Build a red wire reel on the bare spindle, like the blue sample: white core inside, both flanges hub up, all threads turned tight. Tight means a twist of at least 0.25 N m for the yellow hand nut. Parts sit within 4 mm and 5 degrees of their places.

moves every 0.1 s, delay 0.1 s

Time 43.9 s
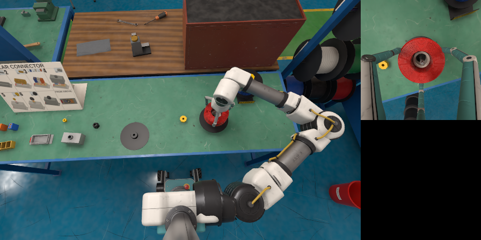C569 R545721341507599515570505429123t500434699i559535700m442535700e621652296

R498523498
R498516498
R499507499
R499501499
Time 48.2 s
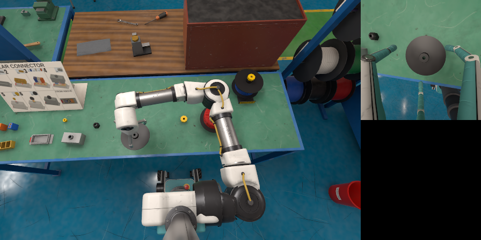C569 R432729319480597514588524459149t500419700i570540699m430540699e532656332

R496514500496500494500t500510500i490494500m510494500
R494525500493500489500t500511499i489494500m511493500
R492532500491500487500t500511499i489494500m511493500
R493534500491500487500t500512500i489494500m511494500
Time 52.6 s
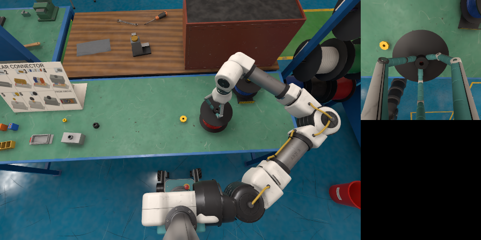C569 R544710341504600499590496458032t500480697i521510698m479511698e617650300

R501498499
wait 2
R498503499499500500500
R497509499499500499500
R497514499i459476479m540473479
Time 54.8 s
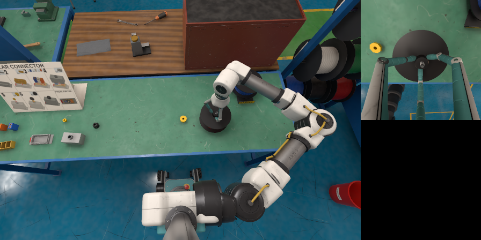C569 R545723342505600498590494458036t500478697i523512699m477512699e618655300

R499476498502499500500t500498500i501500500m498500500
R498466497506496501500t500492501i506504500m494504500
R497462496512492502500t500491501i506505500m494505500
R494464495516490503500t500493502i505504501
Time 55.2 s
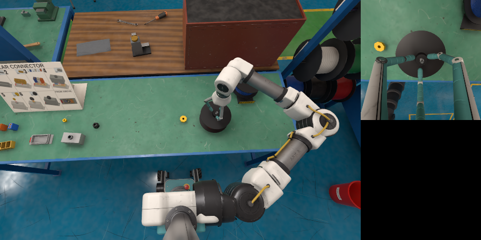C569 R545716341505600502591496460047t500472698i527514699m473514699e619653299

R489469495518488503500t500496501e514488481
R480477495518487503500t500498501m500501501
R472485496518487502500
R462498497516485502500
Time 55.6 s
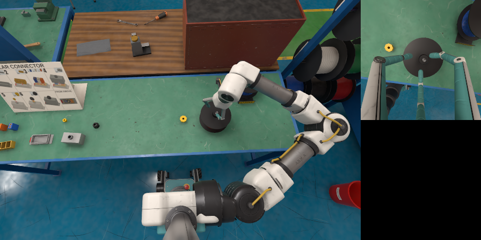C569 R541706342500597523596507473056t500466699i530517700m470517699e622649294

R455510499513484501500
R450525500508482499500
R449535501503481497500
R451543501498480496500e469514533
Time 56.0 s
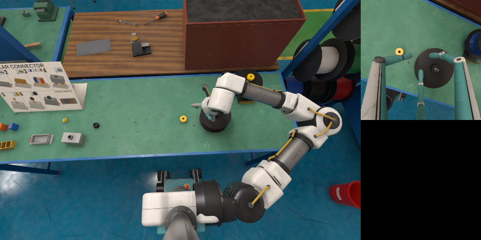C569 R526710343494593536599509493056t500466699i530517700m470517700e618649300

R454547502495480496500
R458548501494481496500
R461546502494482496500
R467538501495485497500
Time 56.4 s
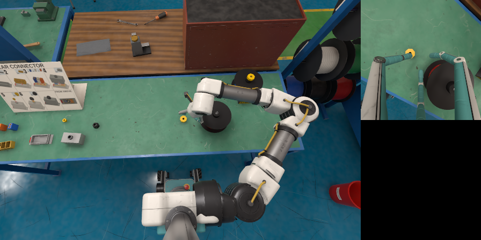C569 R511726343491595529599504516056t500466699i530517700m470517700e606654312

R475529501496489498500
R484518500498493499500
R490511499499496499500
hold
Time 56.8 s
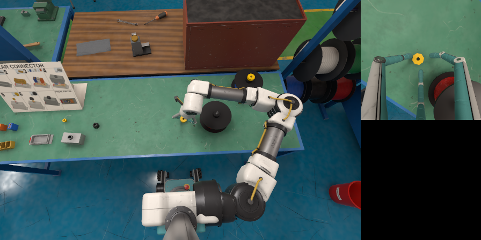C569 R503736343491597523596502528056t500466699i530517700m470517700e598660318

R497501499500499500500
hold
hold
hold
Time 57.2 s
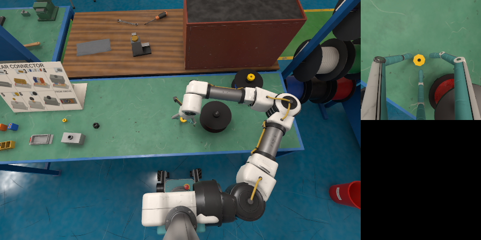C569 R502737343491597523596502529056t500466699i530517700m470517700e597660319

hold
R499500499498498498500
R498502500496495497500
R497505501493491495500
R497507501491488494500
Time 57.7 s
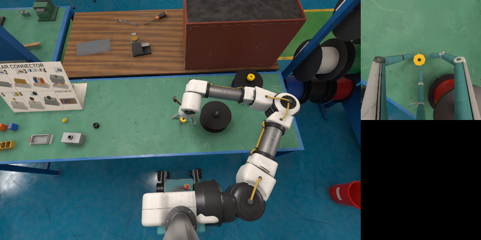C569 R502737343492598520595501532056t500466699i530517700m470517700e596660319

R497508501489486493500
R497509501488485493500
R497512501489487494500
R498515500492489496500
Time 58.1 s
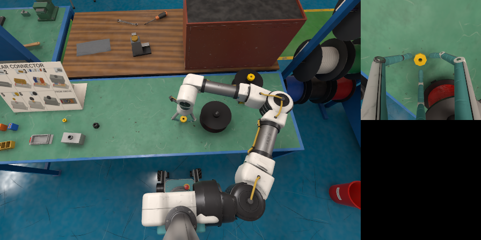C569 R502740343497600506588500547056t500466699i530517700m470517700e591662322

R499515500495494498500
R499512499498497499500
R499507499
R499503499
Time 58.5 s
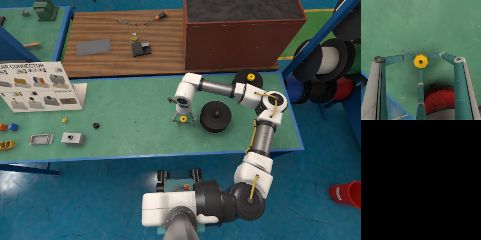C569 R502745343500600500584500553056t500466699i530517700m470517700e588664323

hold
hold
Rt500503500i497499500m503498500
R499500499t500508500i492496500m508496500
R499499499t500512500i489494500m511494500
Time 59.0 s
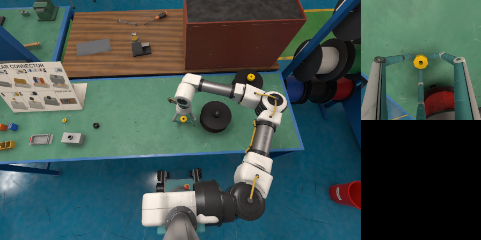C569 R502746343500600500584500554052t500468699i528516700m472516700e588665323

R499497499t500512500i489494500m510494500
R501486499500499500500t500508498i489494497m511493497
R505473499500497500500t500520492i474484488m527484488
R515458498500492500500t500532486i459475478m542475478e517477492
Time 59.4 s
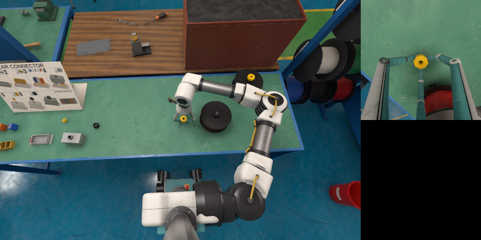C569 R502744343500600500584500554035t500476700i520513700m479512700e588664323

R526448498500488499500t500535486i458475478m543475477
R534441498500484500500i458475478
R538439497500482500500i458474478m543474477
R541441497500481500500m543473477
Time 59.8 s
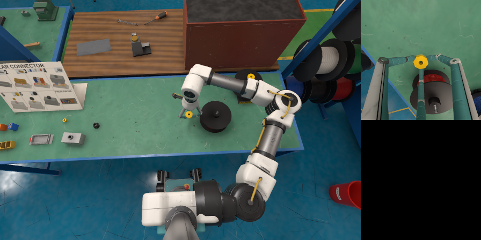C569 R511727343500600500576500565033t500477698i519513699m481512699e595656320

R545447497500481499500i459473478
R553461497500481499500
R560476497500481499500
R561489497499483499500e542501460
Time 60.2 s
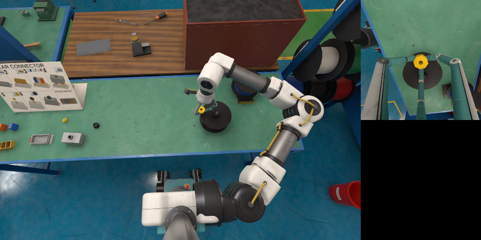C569 R527711342500600501559500581033t500477698i519512699m481512699e607649311

R555495497499485499500e538502461
R540498498499489499500
R524498498500490499500
R511498499500478499500
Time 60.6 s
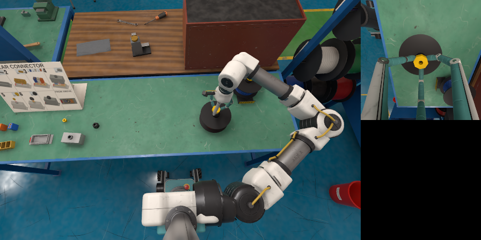C569 R544709341500600500545500589033t500477698i519512699m481512699e619650298

R503499499500462499500
R500499499500449500500m542472477
R499499499500443500500
R499499499500442500500e503503497
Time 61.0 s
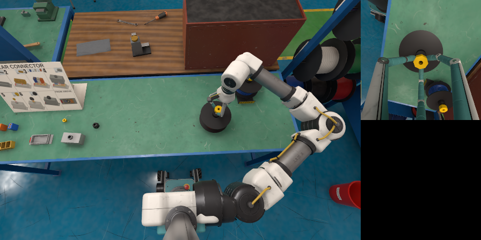C569 R546709341500600500503500600033t500477698i519512699m481512699e621651296

R499499499500445499500
R498498499500461500500
R498498499500479500500
Ri459472477m542472476
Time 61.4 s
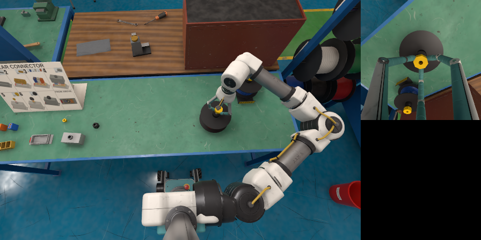C569 R546709341500600500448500586033t500477698i519512699m481512699e621651296

hold
hold
R499504499502500500500
R498508499504500500500
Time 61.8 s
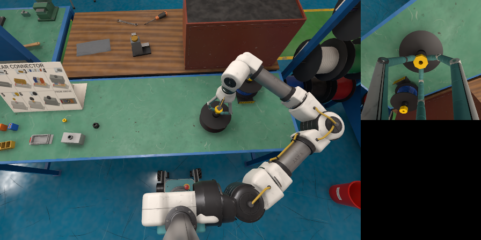C569 R546709341500600500446500584033t500477698i519512699m481512699e621651296

R498512498
R498513498
R498513499
R499511499
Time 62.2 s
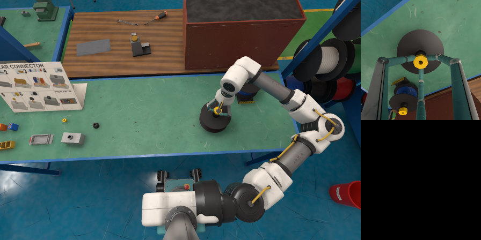C569 R546714342500600503446497584033t500477698i519512699m481512699e622653295

R499507499
hold
hold
R499502499498506500500t500534487i459473478m541472477
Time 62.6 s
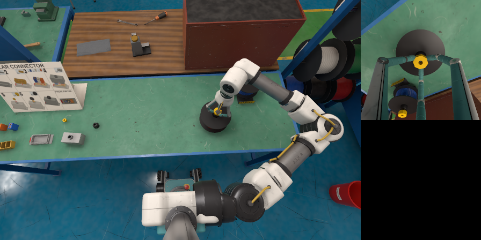C569 R546716342500600503446497584033t500477698i519511699m481512699e622654295

R499502498497514500500
R499502498497532500500e500498500
R499502497498550500500
R499502497499562500500
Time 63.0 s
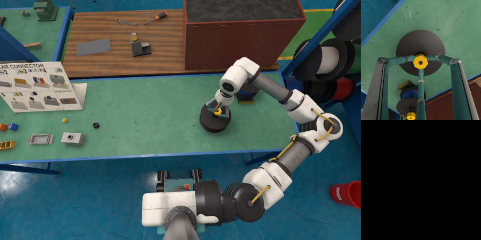C569 R546716341500600501465499594033t500477698i519511699m481512699e621654296

R498502497500567500500i460472478m541471477
R498502497500569500500
R498502497500569500500e501499498
R498502497500569501500
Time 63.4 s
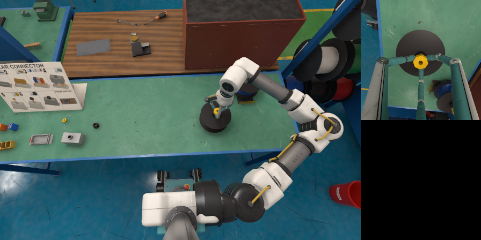C569 R546716341500600501540499592033t500477698i519512699m481512699e621653296

R498502497500569501500
R498502498500569501500
R498502498499569501500m540470477e501498498
R497502498499569501500
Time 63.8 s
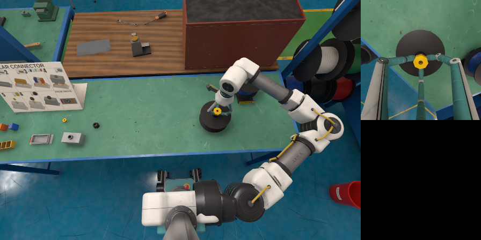C569 R546716342500600501593500536033t500477698i520511699m481512699e621653296

R497501498500569501500
R497501498500569500500
R497502499500569500500
R497502499500569500500e503499497
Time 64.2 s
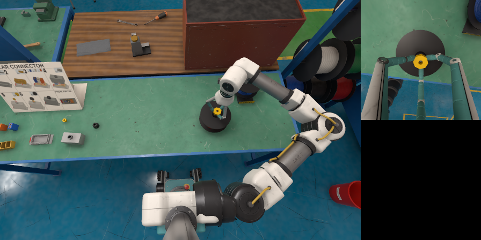C569 R546716341500600501591500458033t500477698i520511699m482512699e621652296

R498501499500569501500
R498501499500569501500m538469478
R498502499500569501500
R498501499500570500500e501498498
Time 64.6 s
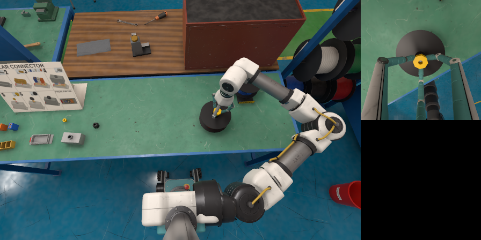C569 R546716341500600500534501406033t500476698i520511699m481511699e621651296

R498501500500570500500
R498501500500569500500
R499501500500569501500
R499501499500569500500
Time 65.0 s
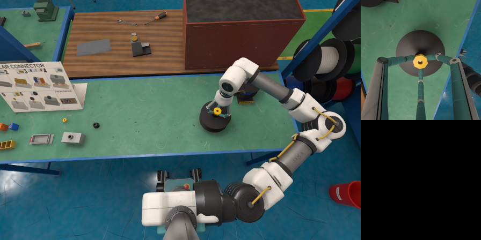C569 R546716341500600500456500410033t500476698i520510699m481511699e621651296

R499501499500569500500e504499496
R499501499500569500500
R500501499500569500500
R500501499500570500500
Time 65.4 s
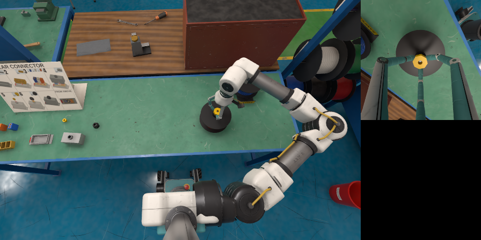C569 R546716341500600501405500468033t500476698i519510698m481510699e621650295

R500501499500566500500e502497497
R500501498500547500500
R500501498500526500500
hold
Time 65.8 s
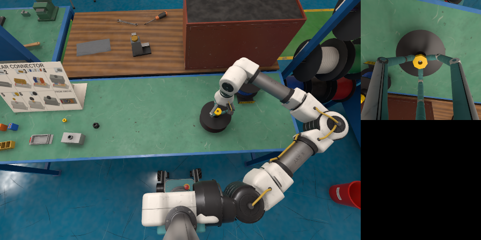C569 R546716341500600501406500535033t500476698i519510698m481510699e622649295

hold
hold
hold
R500501497499499500500t500518495i479486492m521484491
R500501497499497500500t500499500i500500501m500500501
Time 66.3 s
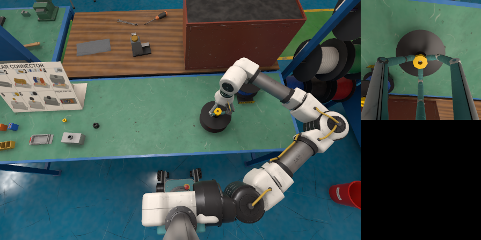C569 R546716341500600501408500539033t500476698i519511698m481510699e622649295

R500501497500493500500i501500500m499500500
R500501498500487499500t500498500i502500500m499500500
R500501498500469499500t500498500i502500499m500500499
R500499499500451499500t500497500i502500500m500500499
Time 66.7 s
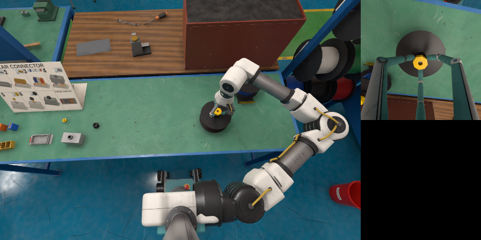C569 R546716341500600500404500529039t500474698i521513699m477512699e622649295

R499499499500438500500t500496501i505502500m495504500
R499498499500433500500i505503501m494505501
R499498499500431500500t500498501m496504501e500501499
R499498499500430500500m499501500
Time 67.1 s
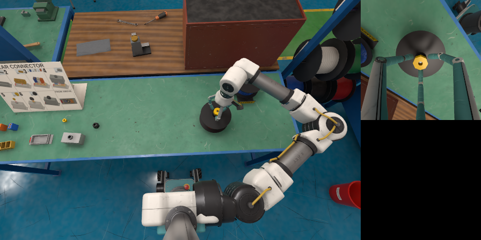C569 R546716341500600500408500461049t500469699i526515699m472516700e622651295

R499499499500430500500t500499500
R498499498500431500500
R499499499501431499500e502502498
R499498499501431499500
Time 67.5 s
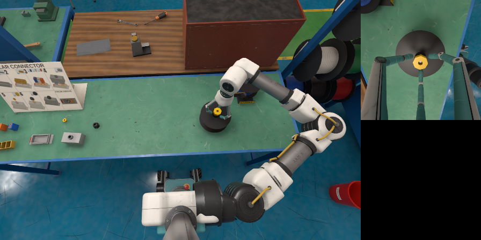C569 R546717341500600500465500406051t500468699i527515700m472516699e622651295

R499498499501430500500
R499498499500430500500
R499499499500430500500e501501498
R499499499500431499500
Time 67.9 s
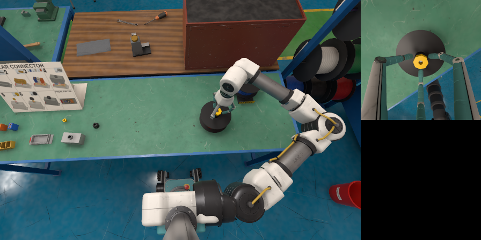C569 R546716341500600500544500410051t500468699i527515700m472516699e622652295

R498498499500431499500
R499499498500431500500
R499499499500430500500
R499499499500431500500e503502497
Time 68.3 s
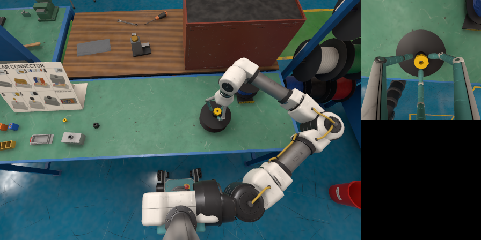C569 R546717341500600500595500470051t500468699i527515700m472516699e621652296

R499498499500431500500
R499498499500431500500
R499498499500430500500
R499499499500430500500e502503498
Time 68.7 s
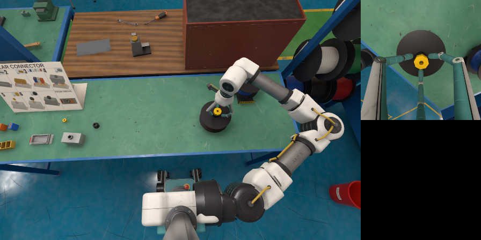C569 R546716341500600500588500548051t500468699i527515700m472516699e621653296

R499499499501430500500
R499498499501431500500
R499498499500431500500e503501497
R499498499500431499500
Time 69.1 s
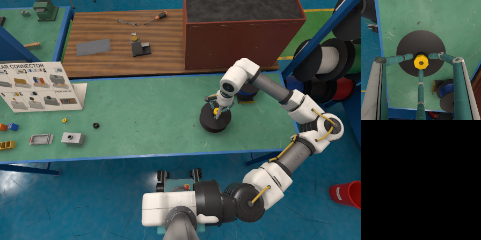C569 R546716341500600501525500597051t500468699i527515700m472516699e622653295

R499499499500430499500
R498499499500434499500
R499499499500453500500
R499499499500475500500
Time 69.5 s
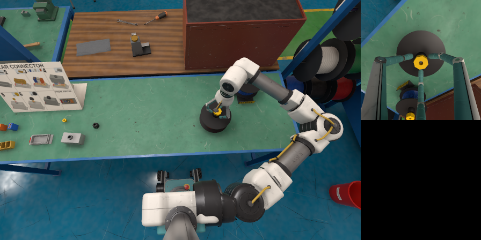C569 R546716341500600500449500586051t500468699i527515700m472516699e621654296

hold
hold
hold
R499499499500503500500t500502500i497499500m502499500
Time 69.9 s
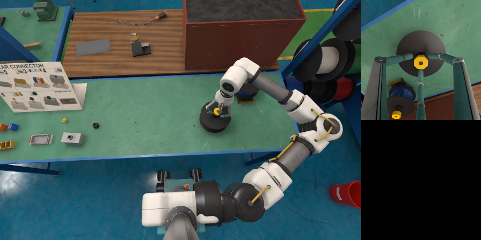C569 R546716341500600500438500579051t500468699i527515700m472516699e621654296

R499499499500510500500t500508500i493496500m507496500
R499499499500529500500t500511500i490494500m510494500e502496497
R499499499500548500500t500510500i496497500m509495500
R499499499500563500500t500501500i498500499m501499500
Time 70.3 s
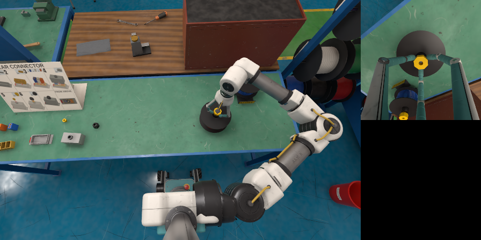C569 R546716341500600500454500589037t500476700i522511700m478513700e621654296

R499499499500568500500t500512496i480491493m517489494
R499499499500570500500t500525490i464482484m532479485
R499499499500570500500e501498498
R499498498500570500500t500525490i463483484m533478484
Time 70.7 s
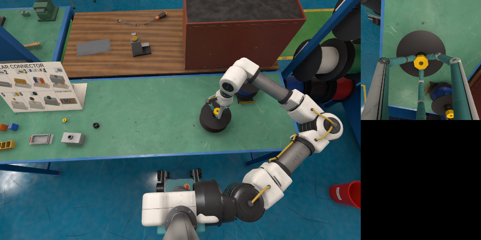C569 R546716341500600500530500596034t500478698i521510699m480513699e621654296

R500498498500570500500t500528489i459481481m537475481
R500498498500571500500t500532487i454479478m541472478
R500498498500571500500t500533486i452478476m543471476e501498498
R500498498500571500500t500533487
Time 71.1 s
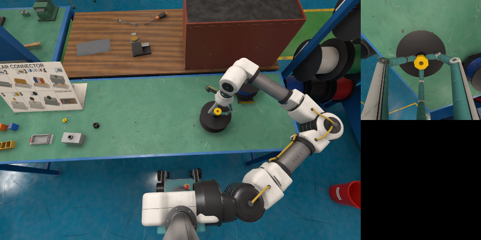C569 R546717341500600500590500544033t500479698i521510699m481514699e622653295

R500498498500570500500i452479476
R500498497500570500500
R500498497500570500500i451480477m542470477e501498498
R500498497500570500500
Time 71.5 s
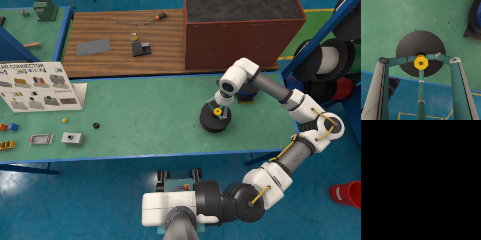C569 R546716341500600500593500464033t500479698i521510699m481513699e622652295

R499498497500570500500
R499498496500570501500
R498498496500570501500i452481477m543471476e503497496
R498498496500570500500
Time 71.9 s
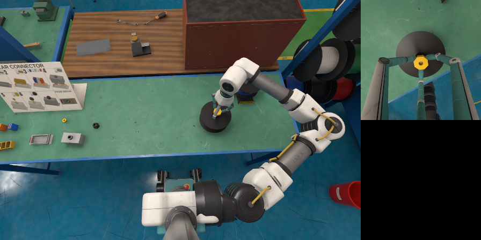C569 R546716341500600500538500407033t500478698i520510699m480512699e621652295

R498498497500570500500
R497498497500570500500
R497498497500570500500
R497498497500570500500e501498498
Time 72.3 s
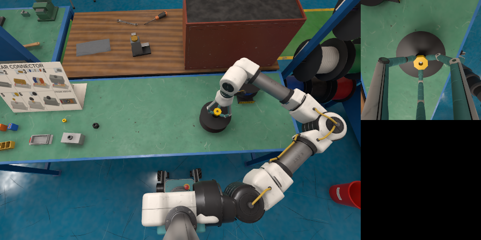C569 R546716341500600500458500409033t500478698i519511699m479512699e621651295

R497498498500570500500
R497498498500571500500
R497498499501571500500
R497498499501570500500i455480477m546474476e501497498
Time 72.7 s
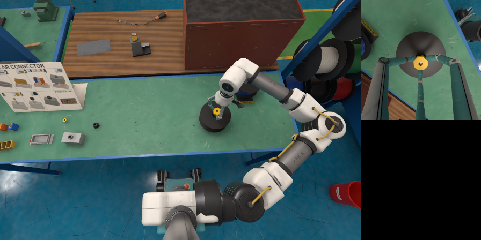C569 R546717341500600500405500469033t500479698i518511699m478511699e621651296

R497498500501566500500
R498498500500547500500
R498498500500526501500
hold
